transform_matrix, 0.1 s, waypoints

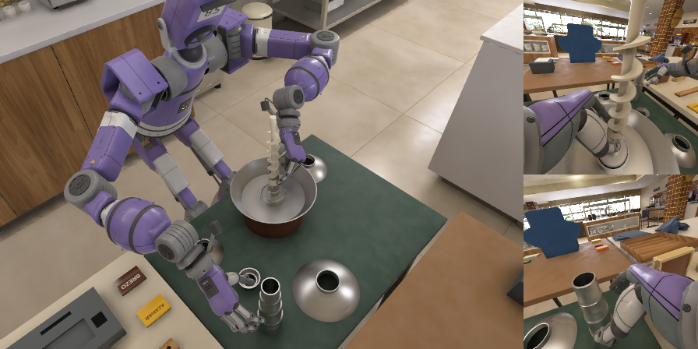R 685 -383 144, 41 53 -74, 79 -62 0, 77, tips 15 1 124, 21 93 125, 4 93 125, -12 93 122. L 503 -76 168, -13 -59 -80, -98 21 0, 15, tips 13 -25 124, 17 -64 125, 6 -46 62, -10 -43 55. Base. Camera 946 -652 977, -44 51 -74, 77 64 -1
right matrix: 0.459 0.787 0.413 0.685 0.585 -0.617 0.526 -0.383 0.669 0.000 -0.743 0.144; gripper: 0.077; thumb: 0.015 0.001 0.124; index: 0.021 0.093 0.125; middle: 0.004 0.093 0.125; ring: -0.012 0.093 0.122
left matrix: -0.165 -0.978 -0.126 0.503 -0.782 0.207 -0.588 -0.076 0.601 0.002 -0.799 0.168; gripper: 0.015; thumb: 0.013 -0.025 0.124; index: 0.017 -0.064 0.125; middle: 0.006 -0.046 0.062; ring: -0.010 -0.043 0.055
base: 0.000 0.000 0.000

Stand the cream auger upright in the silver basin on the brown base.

right matrix: 0.459 0.787 0.413 0.684 0.585 -0.617 0.526 -0.383 0.669 0.000 -0.743 0.145; gripper: 0.078; thumb: 0.015 0.000 0.124; index: 0.021 0.092 0.126
left matrix: -0.120 -0.975 -0.187 0.504 -0.804 0.206 -0.558 -0.076 0.583 0.084 -0.808 0.160; gripper: 0.000; thumb: 0.017 -0.045 0.119; index: 0.019 -0.045 0.118; middle: 0.006 -0.045 0.062
base: 0.000 -0.001 0.000
